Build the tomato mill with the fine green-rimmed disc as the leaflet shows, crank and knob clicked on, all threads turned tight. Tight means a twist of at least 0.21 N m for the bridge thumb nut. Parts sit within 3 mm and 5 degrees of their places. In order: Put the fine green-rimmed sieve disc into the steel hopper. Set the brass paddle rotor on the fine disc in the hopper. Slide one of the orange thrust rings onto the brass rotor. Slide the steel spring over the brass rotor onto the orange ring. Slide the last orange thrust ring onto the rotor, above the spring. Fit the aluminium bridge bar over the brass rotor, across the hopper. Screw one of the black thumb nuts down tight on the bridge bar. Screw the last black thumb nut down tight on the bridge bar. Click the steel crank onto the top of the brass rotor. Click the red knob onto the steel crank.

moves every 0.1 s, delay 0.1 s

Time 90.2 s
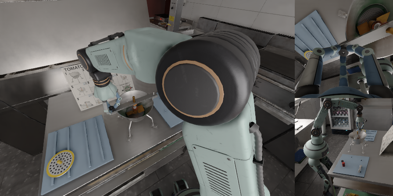C545 R458604337500600501588500452023t500481647i515508646m479508647e521521279

R500499499500469500500t500494500i506504500m496504500
R500500499500452500500t500494499i506504500m498504500
R500500500500445500500i505503501m500502500
R500500500500445500500t500499500
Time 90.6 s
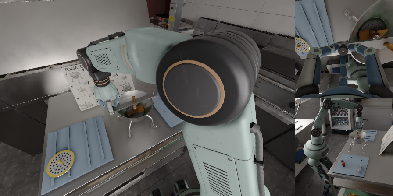C545 R458604337500600500600500504035t500474646i520512646m476512647e521521279

R500500500499444501500m501500500
R500500500499443501500
R500500501500444500500
R500500500500444500500
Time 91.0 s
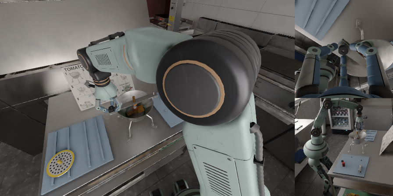C545 R458603337500600500564500577036t500474647i522513647m477512647e521521279

R500500500500444500500i501500500
R500500500500444500500
R500500500499444500500
R500500500499444500500
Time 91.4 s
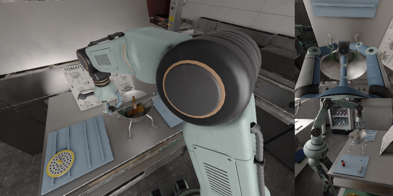C545 R458603337500600501484499599036t500474647i522513647m477512647e520521279

R500500500499444501500
R500500500500443501500
R500500500500444500500
R500500500500444500500
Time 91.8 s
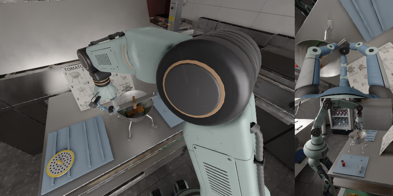C545 R458603337500600501415499553036t500474647i523513647m477512647e521520279

R500500500499444500500
R500500500499444500500
R500500500500445500500
R500500500500445501500
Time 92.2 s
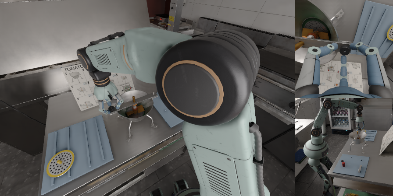C545 R458604337500600500404500471036t500474647i523513647m477512647e520521279

R500500500500444501500
R500500500500445500500
R500500500500444500500
R500500500500445500500
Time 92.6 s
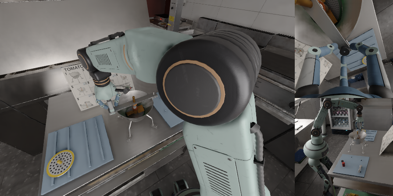C545 R458604337500600500459500409036t500474647i523513647m477512647e521521279

R500500500500445500500
R500500500499447500500
R500500500499467501500
R500500500500489501500
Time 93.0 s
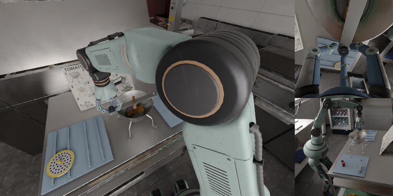C545 R458604337500600500534500406036t500474647i523513647m477512647e521521280

hold
hold
R500500500500501500500t500505500i495498500m505498500
R500500500500502500500
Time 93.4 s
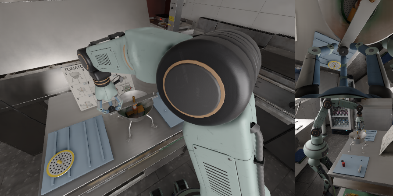C545 R458604337500600500538500408036t500474647i523513647m477512647e521520279

R500500500500503500500t500505500i495497500m505498500
R500500500500504500500t500505500i495497500m501500500
R500500500500507500500t500505500i496497500
R500500500500514499500t500501500i495497500
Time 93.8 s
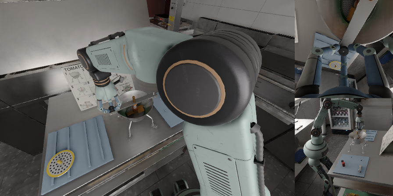C545 R458603337500600500533500406025t500480647i516510647m481511647e521520279

R500500500500531499500t500504498i496498498m505497498
R500500500500547500500t500509496i489494494m512492494
R500500500501555500500t500513494i484493490m517489491
R500500500501555500500t500513493i481492489m518488490
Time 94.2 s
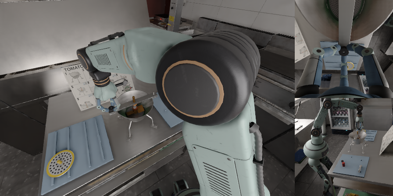C545 R459604337500600500480500402021t500483646i516507647m482512646e521520279

R499500501500555500500t500513493i480492488m519487489
R499499501500555500500t500514493i478492487m519486488
R499499501500555499500
R499499501500556499500i477493488m518485489
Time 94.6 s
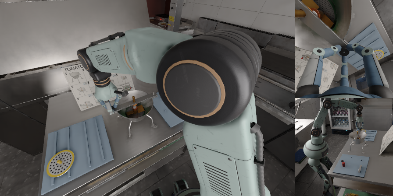C545 R459604337500600500414500450020t500484646i516507646m484512646e521521279

R500499502501556500500
R500499502501556500500
R500499503500556500500i477494487m517485489
R500499503500556500500
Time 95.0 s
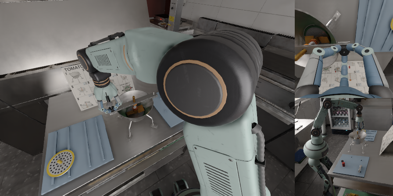C545 R458604336500600500405500531020t500484646i516507646m484512646e521520280

R501499503501556499500i476495487
R501499503501556499500
R502499503500557500500
R503499503500556500500
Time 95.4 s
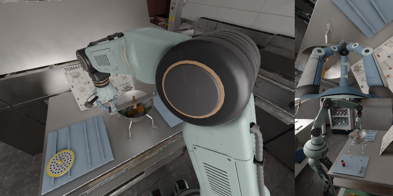C545 R458604336500600500460500592020t500483646i516507646m483511646e521520280

R503499503501556499500i476496487
R503499503501555499500
R504499502500555500500
R504499502500556500500
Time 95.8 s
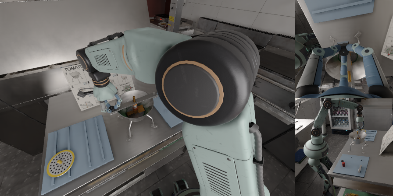C545 R458604337500600500542500591020t500483646i515507646m483510646e521521280

R504499501500556499500
R504499500500555499500i477497488
R503499500501555499500
R503499500501556499500
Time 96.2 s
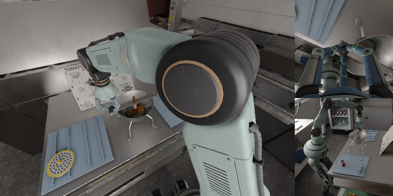C545 R458604337499600500596501529020t500482646i514507646m482509646e521521279

R503499499500556499500
R502499499500552499500
R502499499500533499500
Ri480495489m521489489
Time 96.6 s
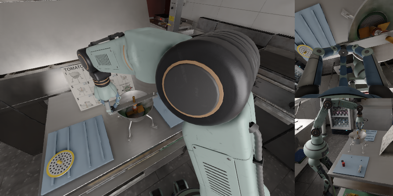C545 R458604337500600500588500453020t500483646i513509646m480509646e521521279

R501498498500502500500
hold
Rm522490488
Rt500511495i485495492m517492492
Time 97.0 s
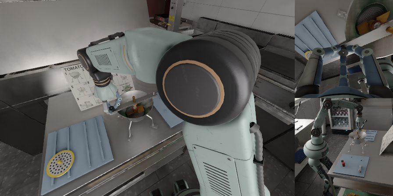C545 R458604337500600500586500449020t500483646i513509646m480509646e521521279

R501499498500498500500t500504499i495499498m506497498
R501499498500497500500t500499500i501501500m499500500
R501499498500493500500t500497500i502502500m497501500
R500499499499486499500t500496500i504503500m496503500
R500500499499469499500t500494500i508504500m496504500
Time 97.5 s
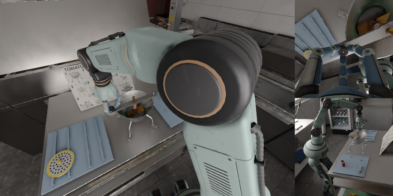C545 R458604337500600501589501455025t500479647i515510646m478509647e521521279

R500500499500453500500t500494499i507503500m500503500
R500500500500445501500t500496500
R500500500499444501500t500499500
R500500500499445500500i501500501
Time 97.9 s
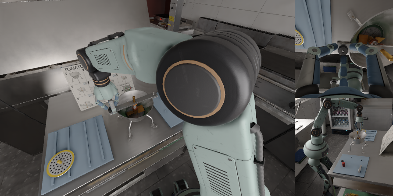C545 R458604337500600500597500525036t500473646i522513646m477513647e520521280

R500500500500445500500t500501500
R500500500500443501500
R500500500500444501500
R500500500500445500500
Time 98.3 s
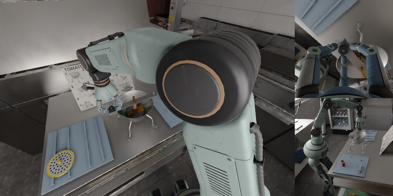C545 R458604337500600500546500589036t500474646i523513647m477513647e521520279

R500500500499444500500
R500500500499444500500
R500500500500443500500
R500500500500443500500
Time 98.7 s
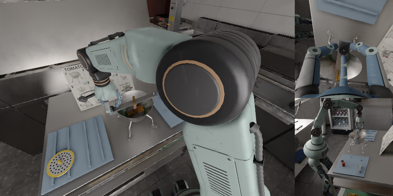C545 R458604337500600500464500593036t500474646i523513647m477513647e521520279

R500500500499445500500
R500500500499445500500
R500500500500444501500
R500500500500444501500
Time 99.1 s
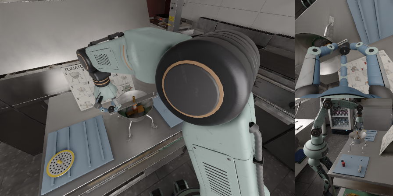C545 R458604337500600500403500524036t500474646i523513647m477513647e521520279

R500500500500445500500
R500500500500445500500
R500500500499445500500
R500500500499444500500
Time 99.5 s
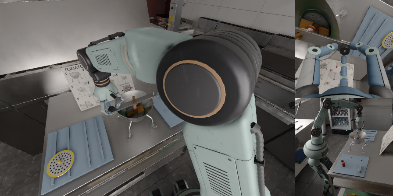C545 R458603337500600500412500453036t500474646i523513647m477513647e521521279

R500500500500443500500
R500500500500445501500
R500500500500445501500
R500500500500444500500
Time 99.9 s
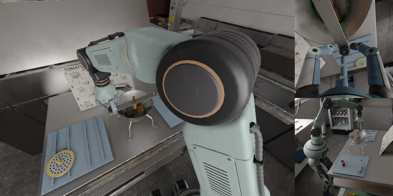C545 R458604337500600500487500401036t500474646i523513647m477513647e521521279

R500500500500447500500
R500500500500467500500
R500500500500489500500
R500500500500498500500
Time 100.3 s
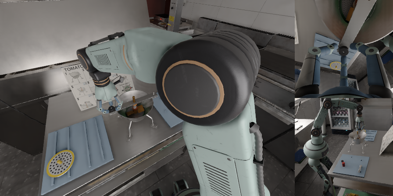C545 R458604337500600500537500407036t500474646i523513647m477513647e521521279

hold
Rt500505500i495497500m505497500
R500500500500501500500
R500500500500502500500t500505500i495497500m505497500
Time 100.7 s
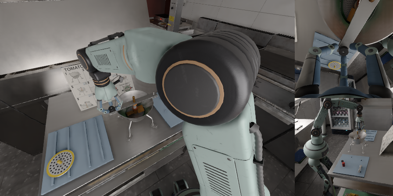C545 R458604337500600500537500407029t500478647i520511647m480511647e521521279

R500500500500503500500t500505500i495497500m501500500
R500500500500503500500t500505500i495497499
R500500500500507500500t500499500i495497500
R500500500500515500500t500503499i496497498m506496498
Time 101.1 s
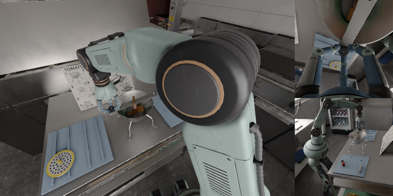C545 R458604337500600500530500405024t500480647i516509647m480512647e521521279

R500500500500531500500t500509496i489494494m513492494
R500500500500546500500t500510496i488494493m513492494
R500500501501554500500t500510495i485494492m514490492
R500499501501556499500t500511495i483493491m515489492
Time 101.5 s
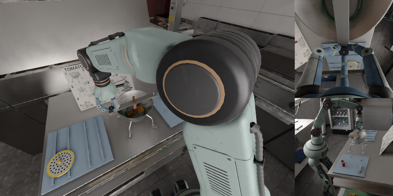C545 R459604337500600500469500405020t500483646i516507647m483512647e521520279

R500499501500555499500t500512494i481492489m517486490
R500499501500556500500t500513494i479491488m518485489
R500499501501556500500t500514493i477491487m519485488
R500499502501555500500i477492487
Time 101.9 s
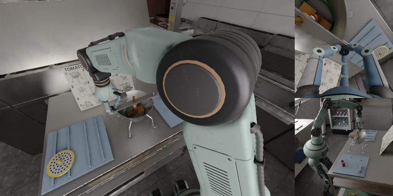C545 R459604337500600500409500459020t500483646i516506647m484512646e521520279

R500499502500556500500
R500499502500556500500
R500499503500556499500
R501499503501556499500i477494487m517484488
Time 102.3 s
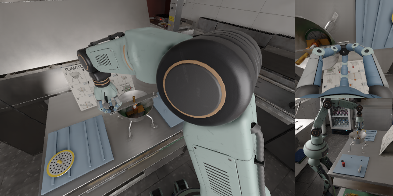C545 R458604336500600500409500542020t500483646i516506647m485512646e521521280

R501499503501554499500
R502499503501555500500
R502499503501555500500
R502499503500556500500i476495488m517485489
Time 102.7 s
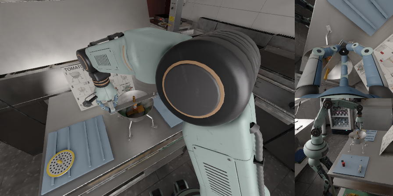C545 R458604337500600500470500595020t500482646i516506646m484511646e521520279

R503499502500556499500
R503499502500556499500
R503499502501556499500
R503499501501556499500
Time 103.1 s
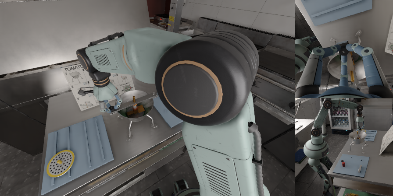C545 R458604337500600500551500586020t500482646i515506646m484510646e521521280

R503499501501556499500
R503499500500557500500t501516492i477496487
R503499500500555500500
R503499500500556499500
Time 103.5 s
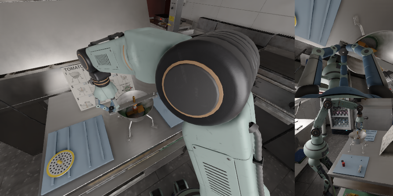C545 R458604337499600500598501518020t500482646i514506646m482510647e521521279

R502498499500556499500t501516492i478496489
R502498499501551499500t501516492m520487488
R501499499501533499500
hold
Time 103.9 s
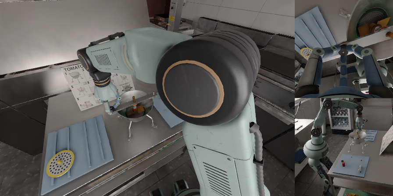C545 R458604337500600501587500451020t500482646i513508646m481509647e521521279

Ri480494489m521488488
hold
Rt500512495i485495492m517491491
R501498499500499500500t500504499i494498498m506497498
R501498499500497500500t500499500i501501500m499500500
R501499499500493500500t500497500i502502500m497501500
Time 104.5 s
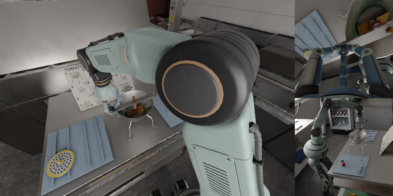C545 R458604337500600501587500451022t500481647i515508647m480510647e521521279

R500499499500487500500t500496499i504503499m496502499
R500500499499470500500t500494499i508505499m496504499
R500500500499453500500t500494500i507504500m498502500
R500500500500446501500t500497500m500501500
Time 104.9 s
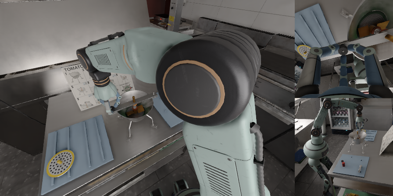C545 R458604337500600500599500483033t500475646i520511646m477513646e520521280

R500500500500445501500
R500500500500444500500t500501500
R500500500500444500500
R500500500499444500500
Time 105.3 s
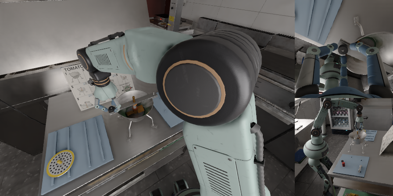C545 R458603337500600501578499562036t500474646i523513646m477513647e521520279

R500500500499444500500
R500500500499444501500
R500500500500444501500
R500500500500443500500
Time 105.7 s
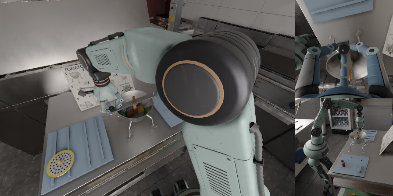C545 R458603337500600500505500600036t500474646i523513646m477513647e521520279

R500500500500444500500
R500500500499445500500
R500500500499445500500
R500500500500444501500
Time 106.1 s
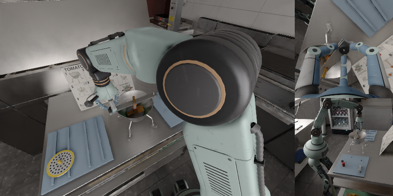C545 R459603337500600500428500569036t500474646i523513646m477513647e520521279

R500500500500444501500
R500500500500444500500
R500500500500444500500
R500500500500444500500
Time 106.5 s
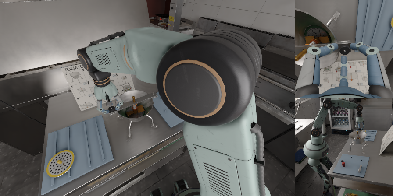C545 R458603337500600500400500491036t500474646i523513646m477513647e521520279

R500500500500445500500
R500500500499445500500
R500500500499445500500
R500500500500444501500
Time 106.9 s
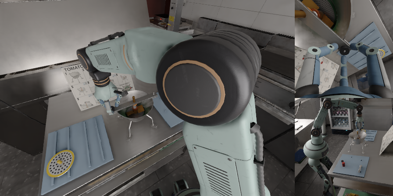C545 R459603337500600500441500419036t500474646i523513646m477513647e520521280

R500500500500445501500
R500500500500444500500
R500500500500448500500
R500500500500467500500
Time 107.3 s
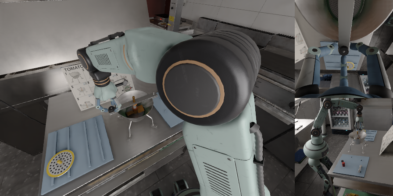C545 R458604337500600500520500402036t500474646i523513646m477513647e520521279

R500500500500489500500
hold
hold
R500500500500501500500t500504500i497498500m504498500
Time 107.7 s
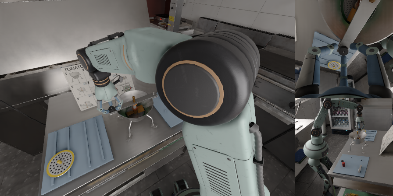C545 R458604337500600500539500408036t500474646i523513646m477513647e520521279

R500500500500502500500
R500500500500503500500t500504500i496498500m504498500
R500500500500504500500t500504500i496498500m504498500
R500500500500507500500t500504500m502499500
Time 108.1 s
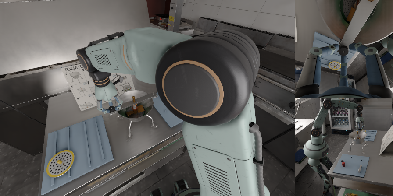C545 R458604337500600500536500407028t500479646i519511646m480511647e520521279

R500500500500514500500t500504500i496498500m500500499
R500500501500531500500t500499500i496498500
R501500500500547500500i496498500
R500500500501554500500t500504498i496498498m505497498
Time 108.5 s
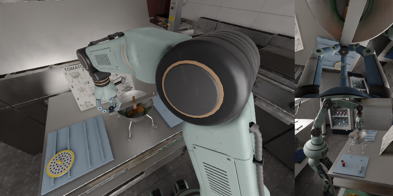C545 R459604337500600500501500400025t500480647i517509647m480512646e521521279

R499500500501556500500t500511496i489495494m513492495
R499500500500556499500t500516493i481491489m520487490
R500500501500556499500t500514493i479490488m520487489
R500500501500556500500
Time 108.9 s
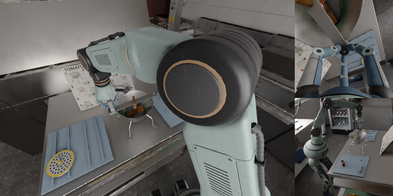C545 R459604337500600500419500441020t500484645i517507646m484512646e521521279

R500500501501555500500i479491488
R500500501500556500500i478492488m517486489
R499500502500555500500
R500500502500555499500
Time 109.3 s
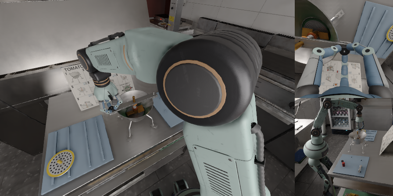C545 R459604337500600500401500511020t500484645i517506646m484512646e521520279

R500499502501556499500
R500499503501557500500
R501500503501556500500i478494488m517487490
R502500503500555500500
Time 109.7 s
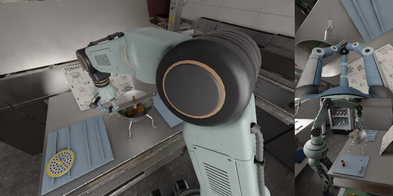C545 R458604337500600500442500581020t500483645i517506646m484511646e521520280

R502499503500556499500
R502499503500557499500
R502499502501556499500
R503499502501557500500
